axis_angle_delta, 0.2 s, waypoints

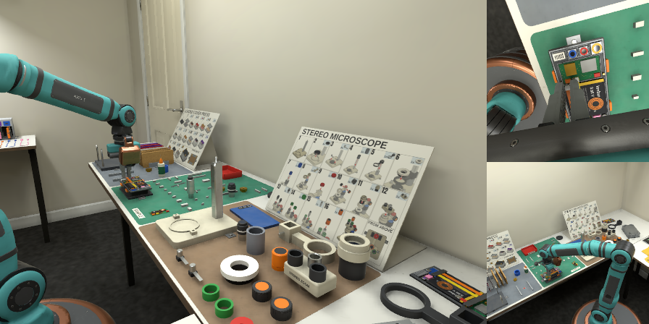R 494 -98 848, -1 1 -100, 73 -69 -1, 8. Base. Camera -507 -795 1182, 94 22 -24, 23 -97 0

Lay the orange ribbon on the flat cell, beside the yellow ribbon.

position: 0.0 0.1 -1.2; rotation: -0.02 0.17 0.99 0.4; gripper: 0.6
base: 0.0 0.0 0.0
